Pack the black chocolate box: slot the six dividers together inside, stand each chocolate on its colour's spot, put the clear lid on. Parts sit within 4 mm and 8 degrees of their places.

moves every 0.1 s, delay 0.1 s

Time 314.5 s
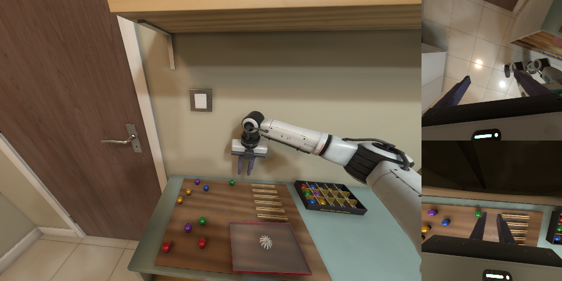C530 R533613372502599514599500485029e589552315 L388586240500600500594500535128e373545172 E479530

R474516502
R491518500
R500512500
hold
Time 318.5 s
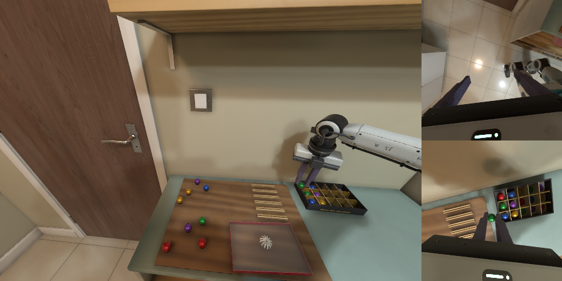C530 R598609351507599512587500451021e628542275 L388586240500600500594500535128e373545172 E479530

R550500485499507500500
R549502486500508499500
R544508488500507499500e507495478
R537515489500505500500e504498485
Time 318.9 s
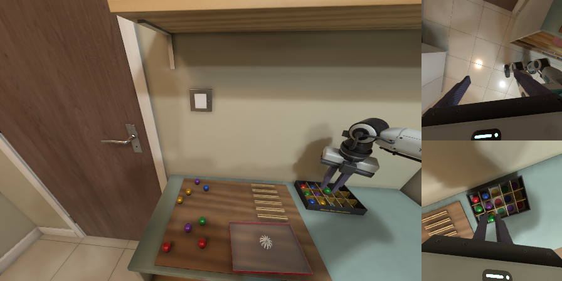C530 R619610344508599511581500441021e632538264 L388586240500600500594500535128e373545172 E479530

R521518494500503500500e502498492
R507517497e500499500
R500510500e500501501
hold
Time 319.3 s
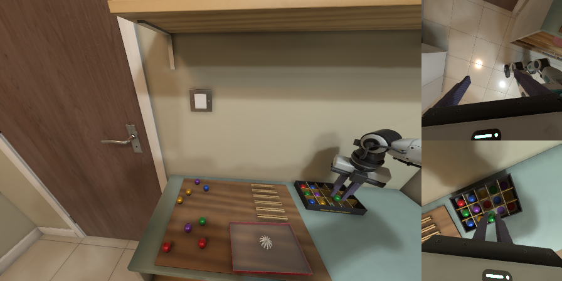C530 R625617342509599511580500439021e633538262 L388586240500600500594500535128e373545172 E479530

hold
hold
R500505500
R500510500
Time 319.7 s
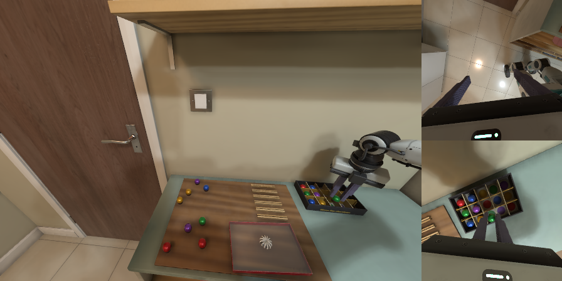C530 R625618342509599511580500439021e633538262 L388586240500600500594500535128e373545172 E479530

R500512500
R500511501
R500507500
R500503500
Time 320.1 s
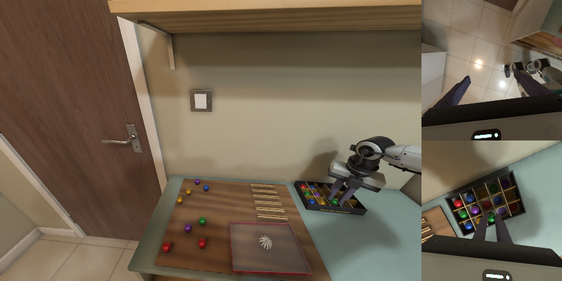C530 R625622342509599511580500439021e632538263 L388586240500600500594500535128e373545172 E479530

hold
hold
R500500500500500500509
hold
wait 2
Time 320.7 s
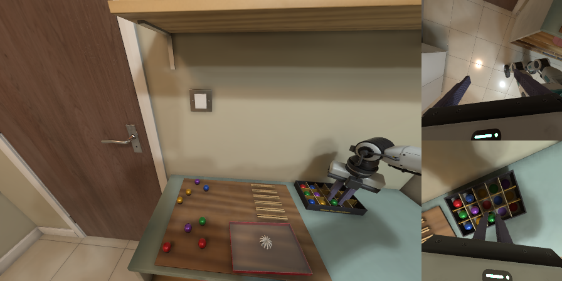C530 R625623342509599511580500439030e632538263 L388586240500600500594500535128e373545172 E479530

hold
hold
R500491500
R498482500
R486476496
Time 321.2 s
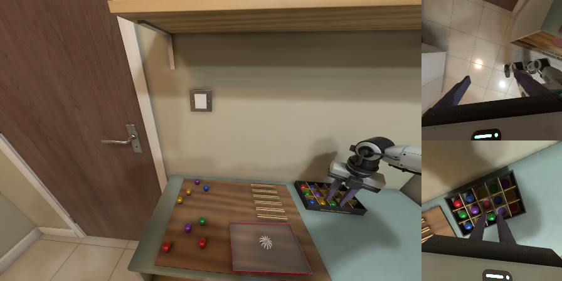C530 R625620342509599511579500439030e633538262 L388586240500600500594500535128e373545172 E479530

R471475492499500501500
R459484489
R451495487499500501500
R449500486498500501500
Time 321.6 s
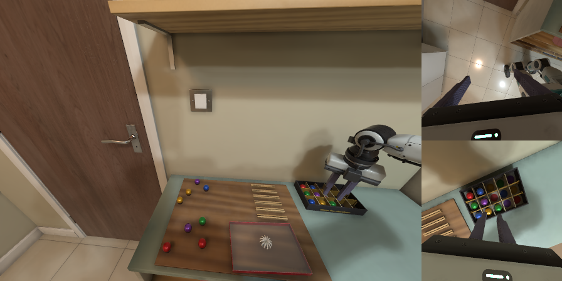C530 R610612339508599510580500439030e633537263 L388586240500600500594500535128e373545172 E479530

R448501485498500502500
R447501485498500502500
R448500486
R448500486498500501500
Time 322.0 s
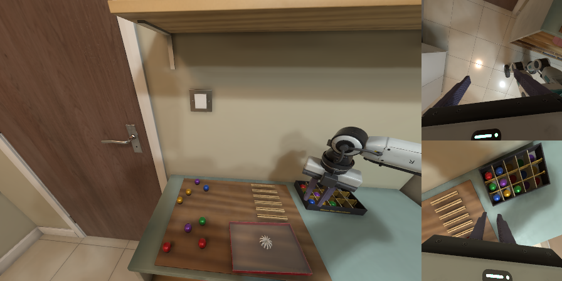C530 R587612333507599508579500439030e630540271 L388586240500600500594500535128e373545172 E479530

R448501486498500502500
R448501486
R448500486499500502500
R448500485498500502500e477509536
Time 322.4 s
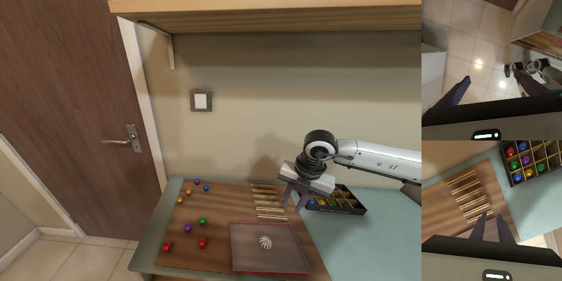C530 R564612327505600507579500439030e624545285 L388586240500600500594500535128e373545172 E479530

R448500485
R448500486499500501500
R449500486498500501500
R449500486498500502500
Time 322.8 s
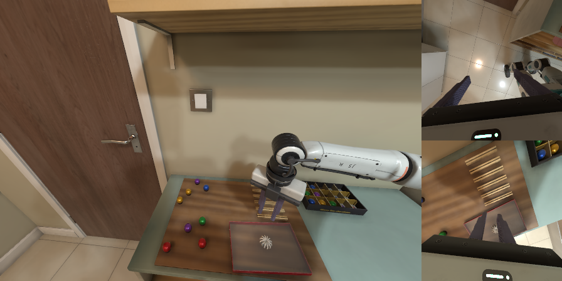C530 R541612320504600505579500439030e609550302 L388586240500600500594500535128e373545172 E479530

R448500486
R448500486499500501500
R448500486498500502500
R448500485e451505520
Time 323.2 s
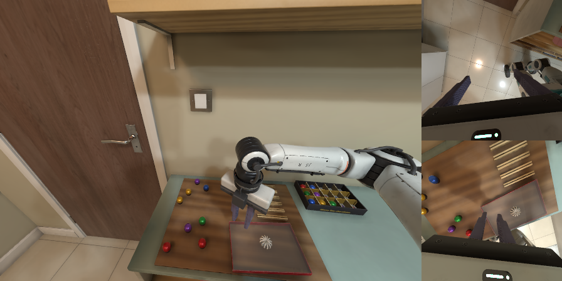C530 R518612314502600502579500439030e588554315 L388586240500600500594500535128e373545172 E479530

R449501485499500502500e450502516
R452507487
R460514489499500501500
R477517494499500501500
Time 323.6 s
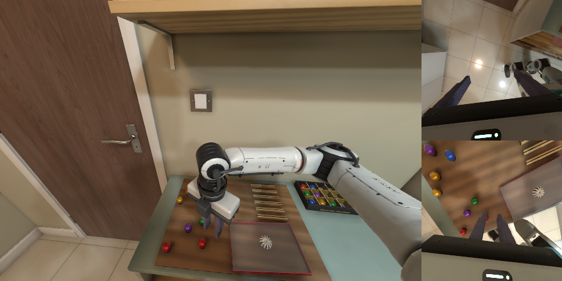C530 R496614308501600501579500439030e567557320 L388586240500600500594500535128e373545172 E479530

R492517498
R499511500
hold
hold
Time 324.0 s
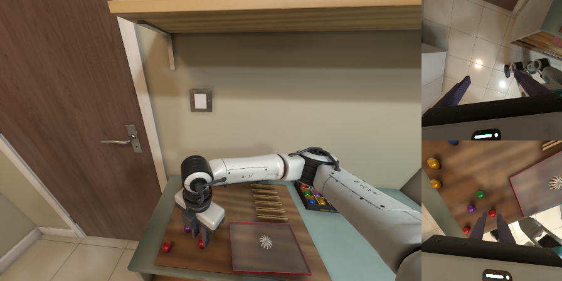C530 R492620307500600500579500439030e566559320 L388586240500600500594500535128e373545172 E479530

hold
R501505500
R502510499
R502511499
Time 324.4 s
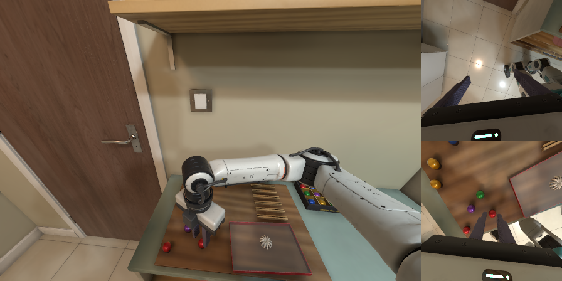C530 R493621307500600500579500439030e567560319 L388586240500600500594500535128e373545172 E479530

R501510500
R500507500
hold
hold
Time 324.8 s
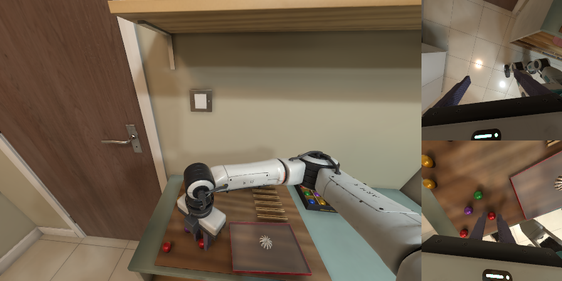C530 R493625307500600500579500439030e567562319 L388586240500600500594500535128e373545172 E479530

hold
R500500500500500500497
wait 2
R500500500500500500496
hold
R500500500500500500497
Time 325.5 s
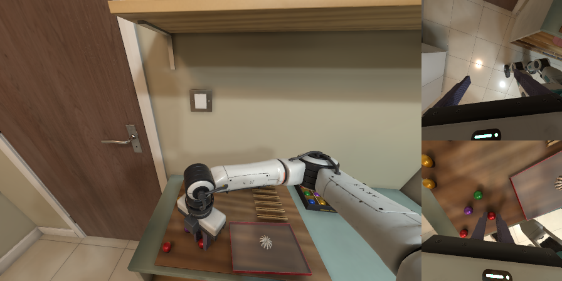C530 R493625307500600500579500439026e567562319 L388586240500600500594500535128e373545172 E479530

hold
R500500500500500500497
hold
hold
R500495500
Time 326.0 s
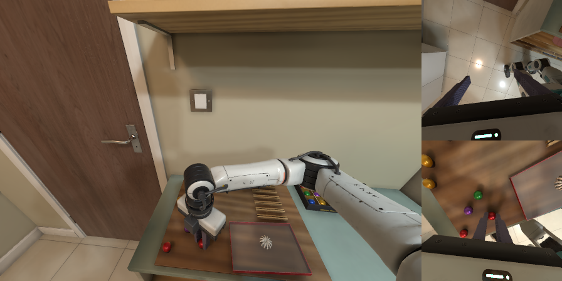C530 R493625307500600500579500439021e567562319 L388586240500600500594500535128e373545172 E479530

R500488500
R502476501
R506463503
R518465506
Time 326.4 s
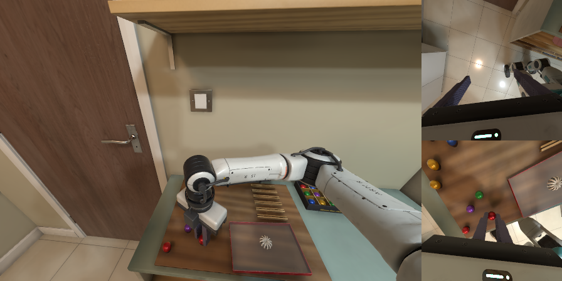C530 R494615308500600500579500439021e568557320 L388586240500600500594500535128e373545172 E479530

R535479512
R547492516
R550498517
R550500517
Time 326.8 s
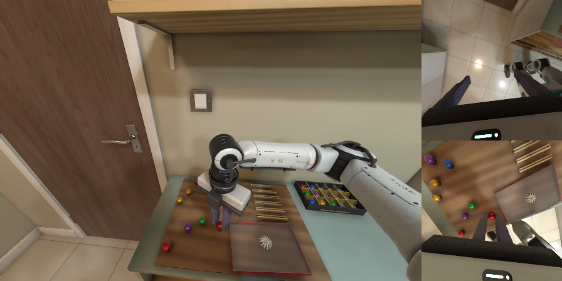C530 R513609314500600500579500439021e587553315 L388586240500600500594500535128e373545172 E479530

R550501517
R550500517
R549500517
R549500517
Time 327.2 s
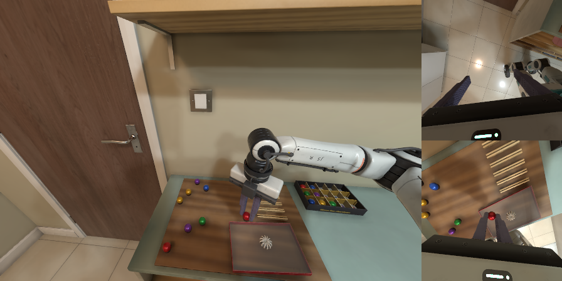C530 R535609321500600500579500439021e607550303 L388586240500600500594500535128e373545172 E479530

R550500517
R550500518
R550500518
R550500517
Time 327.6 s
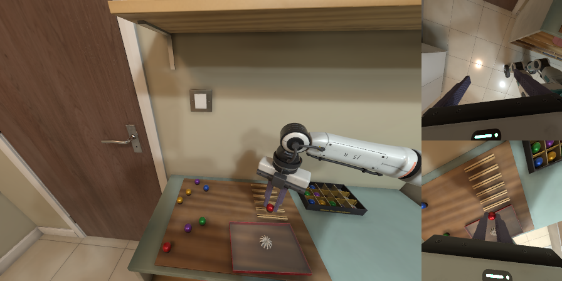C530 R557609329500600500579500439021e621546289 L388586240500600500594500535128e373545172 E479530

R550500517
R550500517
R549500517
R549500517
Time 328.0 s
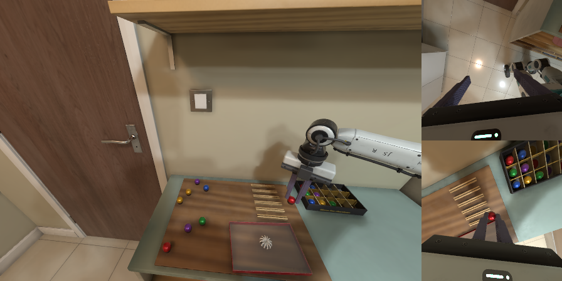C530 R579609336500600500579500439021e627542278 L388586240500600500594500535128e373545172 E479530

R550500518
R550500518
R550500517
R550500517
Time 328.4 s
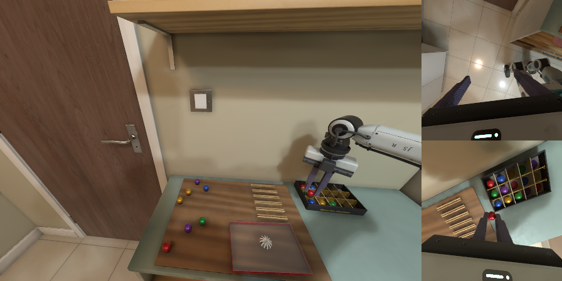C530 R601609343499600500579500439021e629541274 L388586240500600500594500535128e373545172 E479530

R550500517
R546504516
R541512515
R529518511
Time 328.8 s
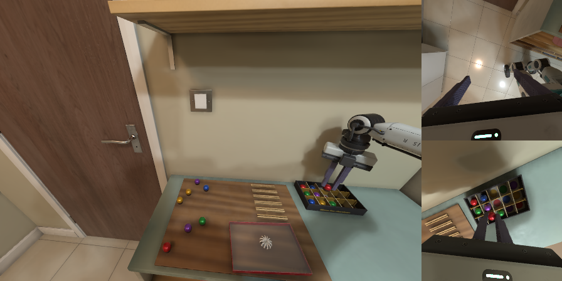C530 R622611350499600500579500439021e628542276 L388586240500600500594500535128e373545172 E479530

R513519505
R502514501
R499507500
hold
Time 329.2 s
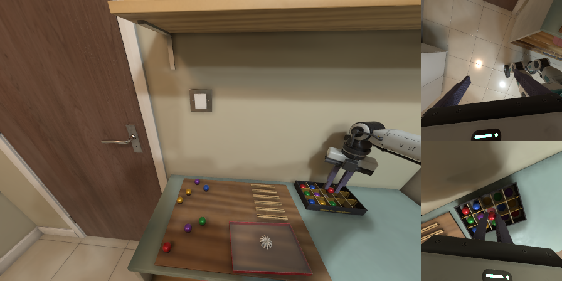C530 R626617351500600500579500439021e628542277 L388586240500600500594500535128e373545172 E479530

hold
hold
R500506500
R499512500
R499514500
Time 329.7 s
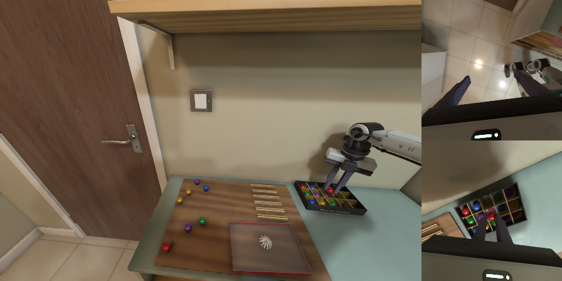C530 R625619351500600500579500439021e628543277 L388586240500600500594500535128e373545172 E479530

R500513500
R500508500
hold
hold
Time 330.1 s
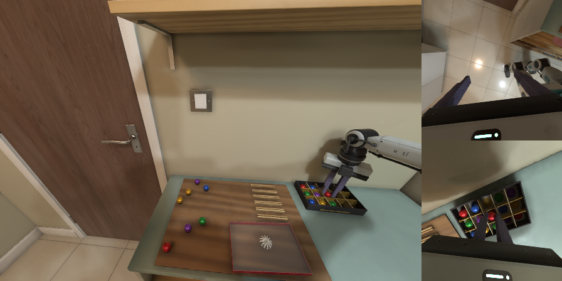C530 R625624351500600500579500439021e628543277 L388586240500600500594500535128e373545172 E479530

hold
R500499500500500500509
hold
R500500500
hold
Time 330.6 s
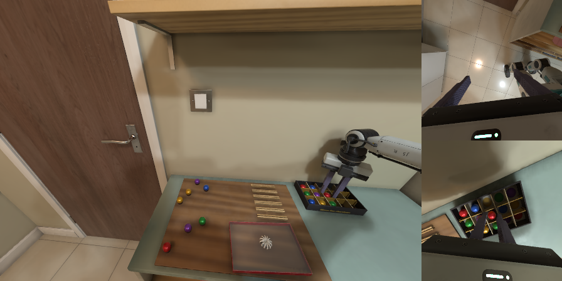C530 R625623351500600500579500439030e628543277 L388586240500600500594500535128e373545172 E479530

hold
hold
R500491500
R498482500
R486475500
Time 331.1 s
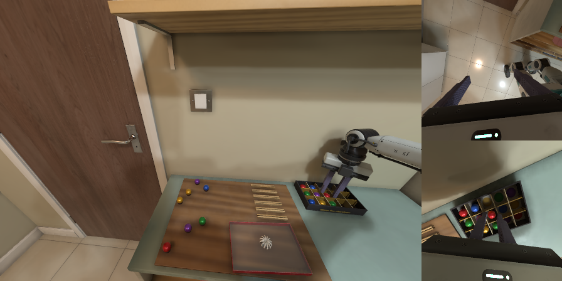C530 R625621351500600500579500439030e628543277 L388586240500600500594500535128e373545172 E479530

R472473501501500500500
R459482502501500499500
R450494502502500498500
R446500503
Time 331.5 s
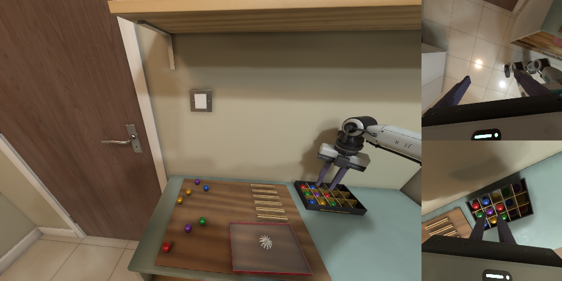C530 R611612352501600502579500439030e627543278 L388586240500600500594500535128e373545172 E479530

R446500502502500499500
R446500502502500499500e489504519 Le499500500
R446500502502500499500
R446500503502500499500
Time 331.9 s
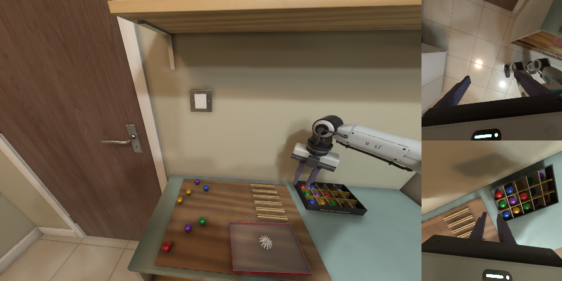C530 R587612353504600505579500439030e622546287 L388586240500600500594500535128e373546172 E479530

R446501502501499499500
R446500503502499499500
R446500502502500499500e474504528
R446500502502500499500e471503528
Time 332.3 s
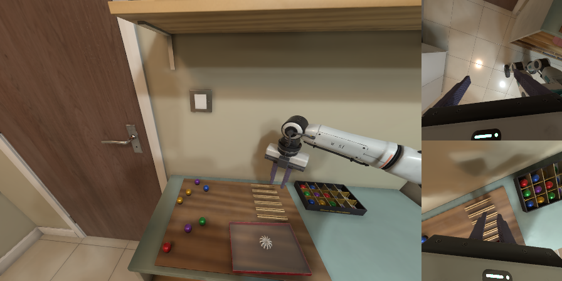C530 R563612355506599508580500439030e612549299 L388586240500600500594500535128e373546172 E479530

R446499502502500499500e466507528
R446500502502500499500e462507527
R447501502502500499500
R447500503502500499500
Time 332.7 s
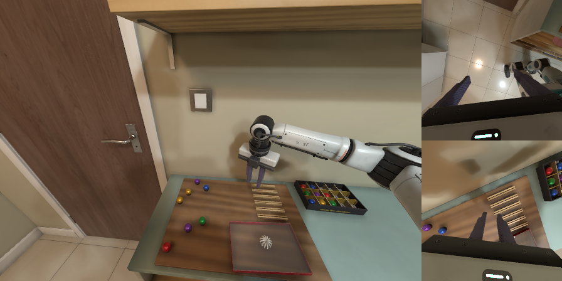C530 R539612356509599511579500439030e595551312 L388586240500600500594500535128e373545172 E479530

R446500502502500499500
R446500503503500499500
R446500503503500499500
R446500502502500499500
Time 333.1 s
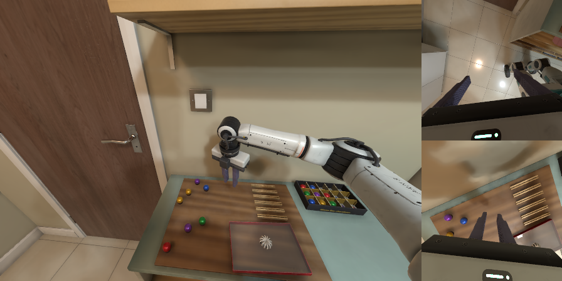C530 R515612357511598514579500439030e574552320 L388586240500600500594500535128e373545172 E479530

R446500502502499499500
R447499503503499499500
R447500502503500499500
R450506502502500499500
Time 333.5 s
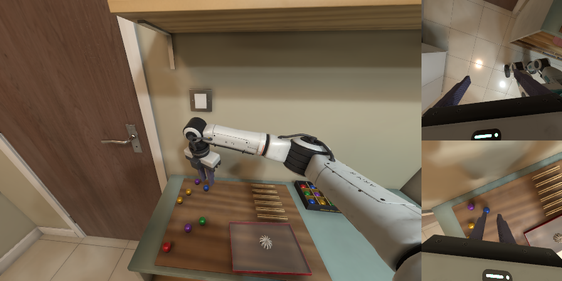C530 R492612358514598517579499439030e550551321 L388586240500600500594500535128e373545172 E479530

R456511502502500499500
R474516501
R491517501
R500511501
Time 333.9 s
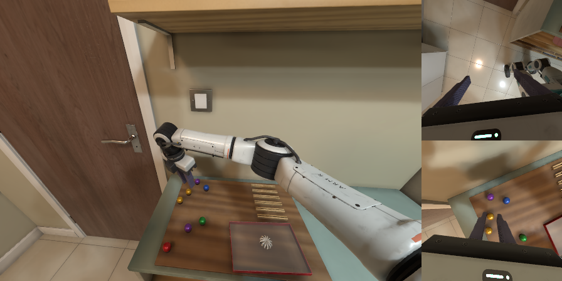C530 R476617359516597518579499439030e536553319 L388586240500600500594500535128e373545172 E479530

R500504500
R500501500
hold
hold
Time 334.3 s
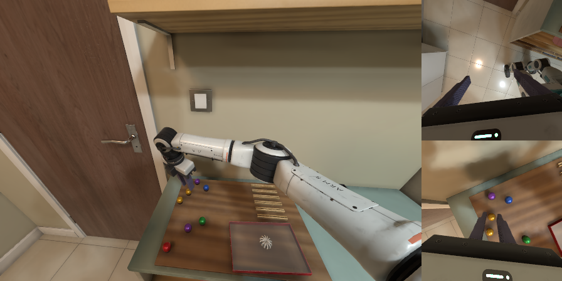C530 R476619359515597519579500439030e536553318 L388586240500600500594500535128e373545172 E479530

hold
R501505499
R501511498
R501513499
R500512500
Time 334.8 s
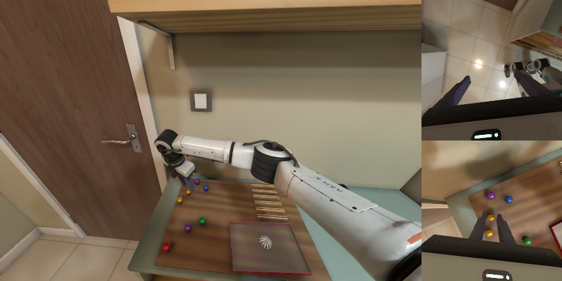C530 R477622359515597519579499439030e536555318 L388586240500600500594500535128e373545172 E479530

R500507500
R500502500
hold
hold
R500500500500500500497
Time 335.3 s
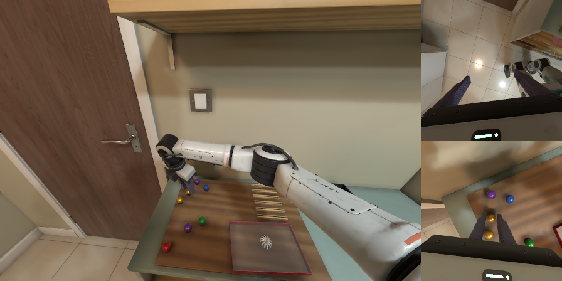C530 R477624359515597519579500439030e536556318 L388586240500600500594500535128e373545172 E479530

R500500500500500500496
hold
R500500500500500500497
hold
R500500500500500500497
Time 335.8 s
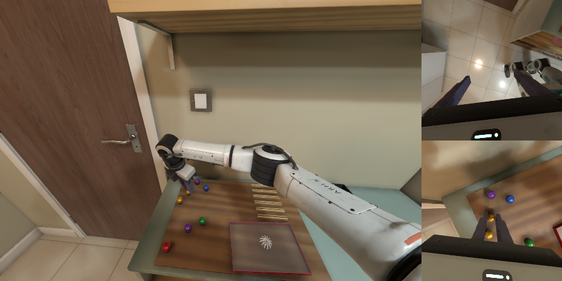C530 R477624359515597519579500439023e536556318 L388586240500600500594500535128e373545172 E479530

hold
hold
R500496500
R500488500
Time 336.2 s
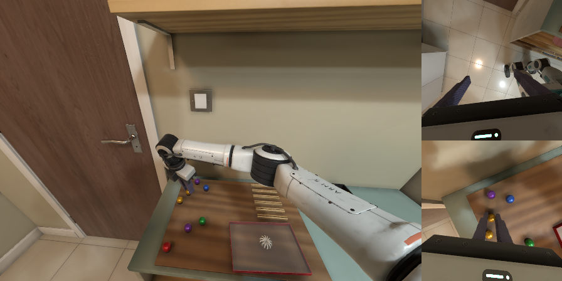C530 R477624359515597519579499439021e536556318 L388586240500600500594500535128e373545172 E479530

R502476500
R507464501
R519465501
R537479501
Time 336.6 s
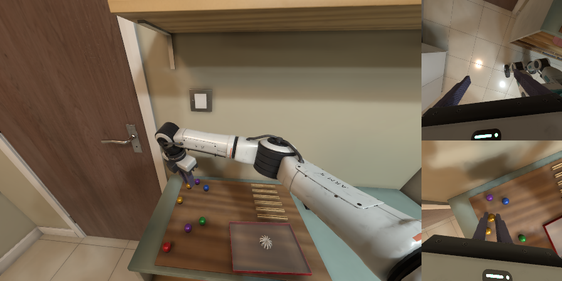C530 R481611359515597519579500439021e541550320 L388586240500600500594500535128e373545172 E479530

R549492501500500500500
R553498502
R553500502
R552501502e549505495
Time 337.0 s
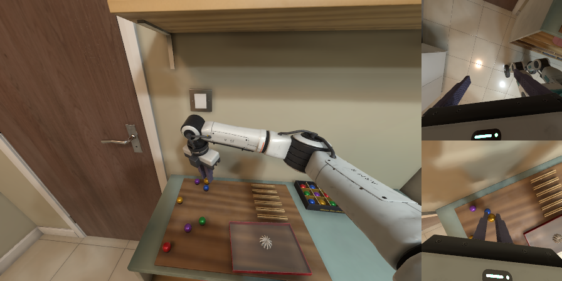C530 R503608359514597520579501439021e564549322 L388586240500600500594500535128e373546172 E479530

R552501501
R553500501
R553500502
R552500502
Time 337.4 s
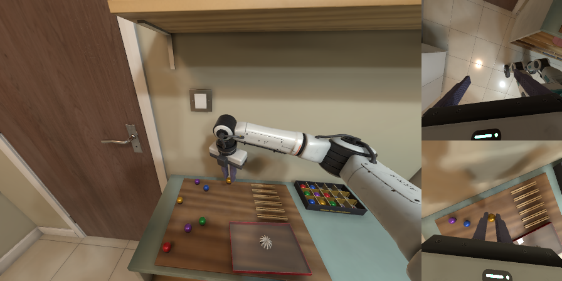C530 R526609360514597520580501439021e585550317 L388586240500600500594500535128e373546172 E479530

R552500502
R552500502
R553500501
R553500501
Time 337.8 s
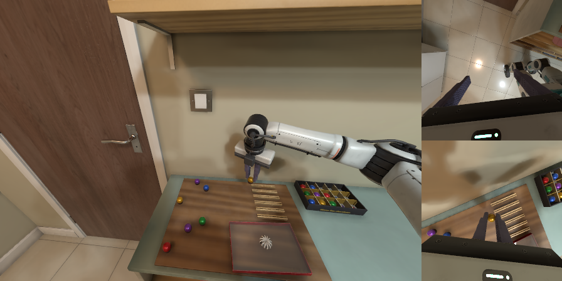C530 R550609360514597519579500439021e603549307 L388586240500600500594500535128e373546172 E479530

R552500502
R552500502
R552500502
R553500502
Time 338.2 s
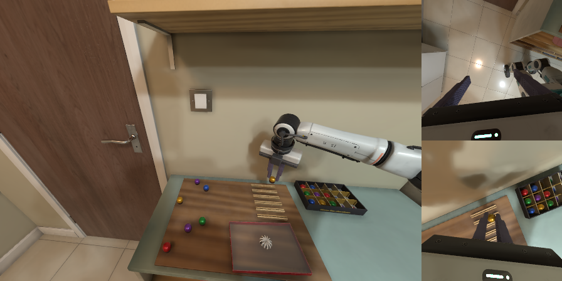C530 R573609361514597519580500439021e616547295 L388586240500600500594500535128e373546172 E479530

R552500502
R552500502
R552500502
R553500502
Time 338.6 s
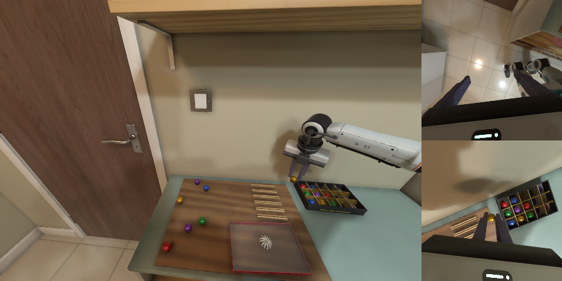C530 R596609362514597519579500439021e624544284 L388586240500600500594500535128e373546172 E479530

R553500502
R552500501
R549504501
R544511502
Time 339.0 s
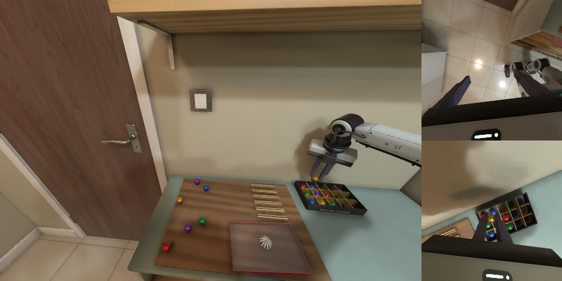C530 R619609362514597519579500439021e628542276 L388586240500600500594500535128e373546172 E479530

R531517501
R514519500
R503514500
R499506500
